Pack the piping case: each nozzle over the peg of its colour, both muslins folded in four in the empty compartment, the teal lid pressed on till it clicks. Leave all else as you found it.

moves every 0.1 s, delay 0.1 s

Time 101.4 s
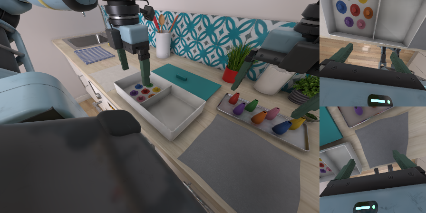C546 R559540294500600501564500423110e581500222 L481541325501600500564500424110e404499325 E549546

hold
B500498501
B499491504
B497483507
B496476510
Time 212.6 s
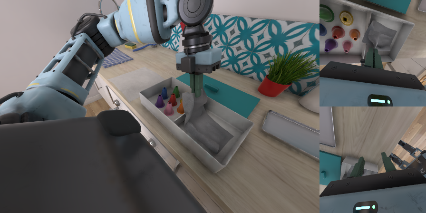C546 R575549257492600504481503402050e605508181 L530553316519595477560470425003e448521348 E549546

R468508542500467497500e483500553
R468508542500467497500e479501551
R468508542501466496500e476503550
R469510541500468496500e473505547
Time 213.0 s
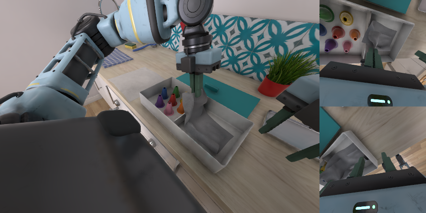C546 R559554279497600500538502407050e595509211 L530553316519595477560470426003e448521348 E549546

R473516537500474497500
R477523532500482498500
R484525524501491499500
R490523515
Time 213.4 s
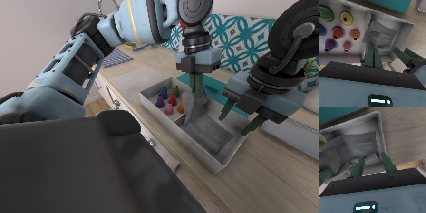C546 R549562293500600499563499422050e585514226 L530553316519595477560470426003e448521348 E549546

R495514507
R499505502
hold
hold
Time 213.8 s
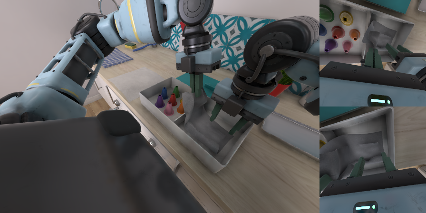C546 R548566295500600500562500422050e584516228 L530553316519595477560470425003e448521348 E549546

hold
R497510503
R494521505
R493527505
R494526503
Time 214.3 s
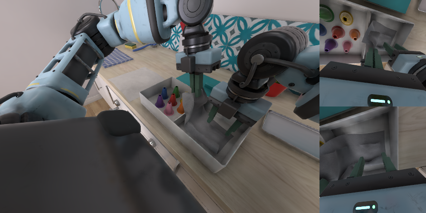C546 R546572296500600500562500422050e584520230 L530553316519595477560470426003e448521348 E549546

R492521499
R490514494
R489506490
R488501489e501496498
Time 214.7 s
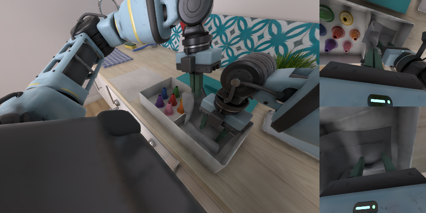C546 R542580295500600500562500422050e584523231 L530553316519595477560470426003e448521348 E549546

R487500489e499493499
R486500489e500497499
R486500489e500500500
R487500489e499497500
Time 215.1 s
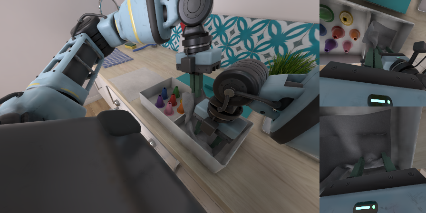C546 R537580291501600500562500422050e584522230 L530554316519595477560470425003e448521348 E549546

R487500489
R488500490
R492500494
hold
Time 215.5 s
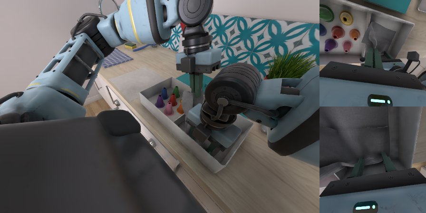C546 R531580286501600500562500422050e584521230 L530554316519595477560470426003e448521348 E549546

hold
hold
hold
R504501503
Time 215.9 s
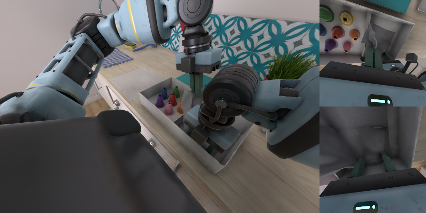C546 R531580286500600500562500422050e583520230 L530554316519595477560470426003e448521348 E549546

R508502506
R510502508
R510501509
R511500509
